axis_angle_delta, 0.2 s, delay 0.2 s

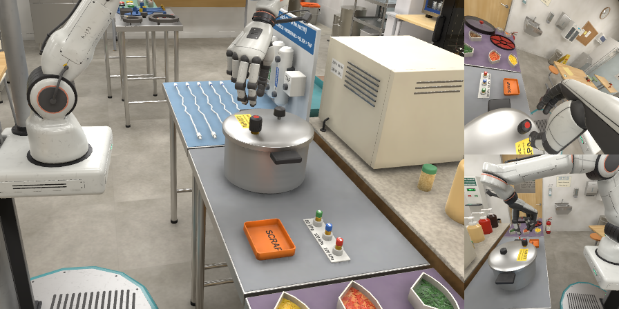R 599 11 292, 1 0 -100, -57 -82 -1, 56, tips 22 28 177, 33 105 178, 9 105 178, -14 57 94, -31 56 84. Base. Camera 333 -1186 735, 15 87 -46, 99 -15 5

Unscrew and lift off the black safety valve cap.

position: 1.2 -0.4 -6.0; rotation: 0.04 -0.97 0.24 0.2; gripper: 4.8; thumb: 0.0 0.7 0.0; index: 0.0 -0.3 0.0; middle: 0.1 -0.4 0.0; ring: 0.0 0.0 -0.1; little: 0.0 0.0 -0.1
base: 0.0 0.0 0.0
